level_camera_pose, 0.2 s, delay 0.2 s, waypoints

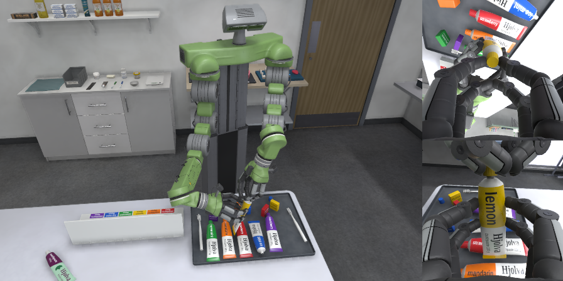R 109 852 810, 94 34 4, 8 -9 -99, 31, tips 18 -24 146, 18 23 146, -18 26 146, -18 -26 146. L 120 781 810, -33 94 -13, 44 3 -90, 12, tips 19 13 146, 18 -14 146, -18 -6 144, -18 6 144. Base. Camera 1005, -1 55 84, 100 1 0
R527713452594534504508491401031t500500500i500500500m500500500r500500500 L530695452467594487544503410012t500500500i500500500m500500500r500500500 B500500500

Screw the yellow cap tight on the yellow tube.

R527713452593535512515494401016t500508497i500488497m500483495r500518494 L530696457466593487458473414000t499489495i500518492m500510495r500490495
